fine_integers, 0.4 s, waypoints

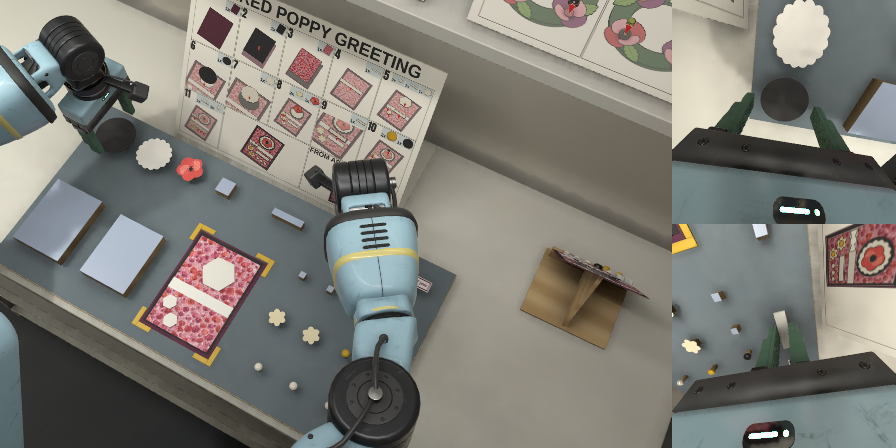R 621 -178 46, 0 0 -100, 100 0 0, 14. L 618 290 50, 0 0 -100, -100 0 0, 79. Base. Camera 211 -362 1107, 37 20 -91, 48 -88 0
62139,-17838,4616,22152,22224,-18,1387,61818,29018,4993,22147,-22250,-20,7894,0,0,0

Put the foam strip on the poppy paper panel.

50268,-8258,4955,22133,22253,-32,1100,61808,29022,4999,22144,-22230,-42,7894,6,0,-1
